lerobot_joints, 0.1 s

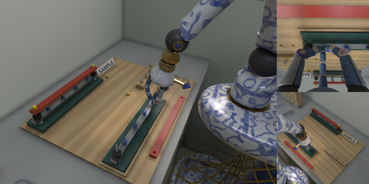R joints -56 17 -29 132 7 24 -38, 392 165 80, 19 0 -98, 49 87 9, 10, tips 0 -12 147, 11 7 147, -12 7 147. Torso joints 543. Base. Camera 217 749 564, 31 -73 -61, -90 -43 6
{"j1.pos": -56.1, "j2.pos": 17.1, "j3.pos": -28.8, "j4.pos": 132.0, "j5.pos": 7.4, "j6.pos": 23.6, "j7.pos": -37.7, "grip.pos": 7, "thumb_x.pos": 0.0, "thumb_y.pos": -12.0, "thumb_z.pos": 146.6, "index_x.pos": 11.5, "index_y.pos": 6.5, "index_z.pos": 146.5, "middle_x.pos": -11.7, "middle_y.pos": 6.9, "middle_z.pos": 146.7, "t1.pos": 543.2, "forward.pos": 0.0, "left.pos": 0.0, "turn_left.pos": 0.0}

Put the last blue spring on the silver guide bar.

{"j1.pos": -55.8, "j2.pos": 17.4, "j3.pos": -28.5, "j4.pos": 132.3, "j5.pos": 7.8, "j6.pos": 23.0, "j7.pos": -38.0, "grip.pos": 0, "thumb_x.pos": 0.0, "thumb_y.pos": -6.5, "thumb_z.pos": 143.9, "index_x.pos": 4.0, "index_y.pos": 2.1, "index_z.pos": 142.8, "middle_x.pos": -4.2, "middle_y.pos": 2.8, "middle_z.pos": 143.1, "t1.pos": 543.2, "forward.pos": 0.0, "left.pos": 0.1, "turn_left.pos": 0.0}
